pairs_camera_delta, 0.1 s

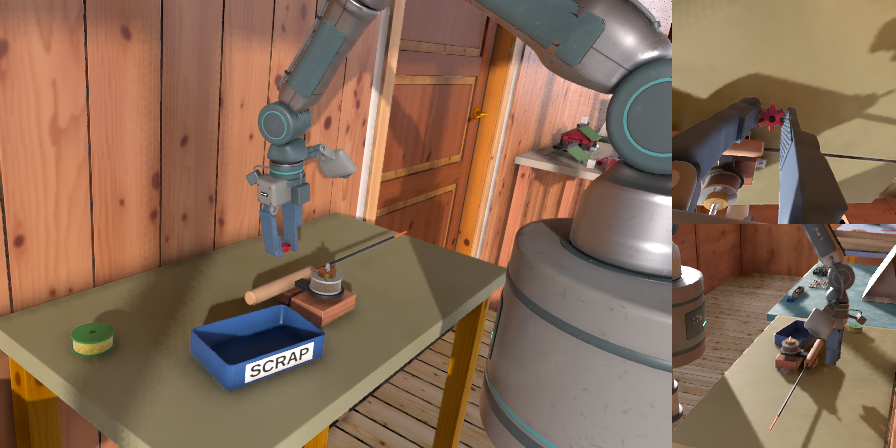R -93 41 1100, -1 91 41, 63 -32 71, 30. Camera 466, 11 -94 -32

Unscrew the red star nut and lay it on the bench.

position x=-5 y=+34 z=+13 rotation rx=+0.4 ry=-0.1 rz=+0.3 grip=-30
